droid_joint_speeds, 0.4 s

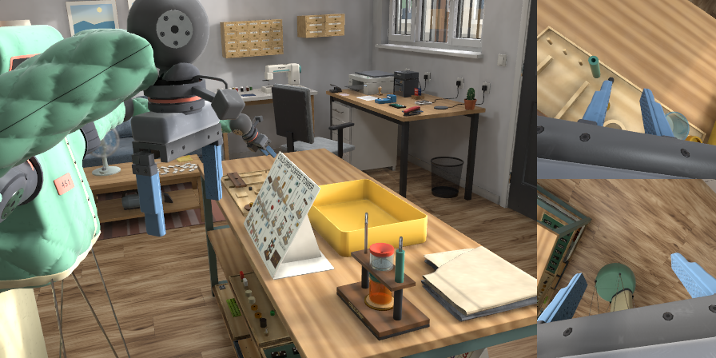R joints 147 81 -118 100 -76 116 -134, 587 -652 521, 0 0 -100, -43 -90 0, 110. L joints 101 97 -110 107 -134 59 -113, 651 817 171, 52 45 -73, 66 -75 0, 38. Torso joints 647. Base. Camera 707 -1216 742, -3 95 -32, 100 2 -5

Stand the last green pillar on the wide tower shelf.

[0.00, 0.00, 0.00, 0.00, 0.00, 0.00, 0.00, 0.00, -0.05, 0.07, -0.08, -0.23, 0.04, -0.29, -0.16, 0.65, -0.002, 0.000, 0.000, 0.000]
